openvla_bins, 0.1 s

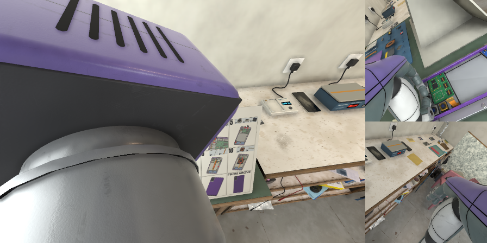R 300 71 113, 0 64 76, 94 -26 22, 96, tips 15 -12 123, 21 106 124, 4 106 125, -13 107 122. L -298 130 574, 0 69 73, -98 14 -14, 0, tips 17 -36 107, 19 -54 109, 7 -43 71, -10 -40 63. Base. Head 70 50. Camera 1398, 0 -65 -76

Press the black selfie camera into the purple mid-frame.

128 128 128 128 128 128 255 128 128 128 128 128 128 128 128 128 128 128 128 128 128 128 128 128 128 0 128 128 128 128 128 128 128 128 128 128 128 128 128 128 128 128 128
